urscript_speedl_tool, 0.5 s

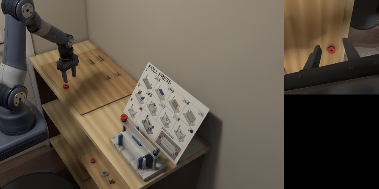R -339 1001 1338, 1 100 0, -56 0 -83, 53. Base. Camera 1122, 3 63 77, 100 -4 0

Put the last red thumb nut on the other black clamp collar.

speedl(in_tool([-0.120, -0.026, 0.076, 0.00, -0.01, -0.38]), a=5)
rq_move(132)
set_base([0.000, 0.000, 0.000])
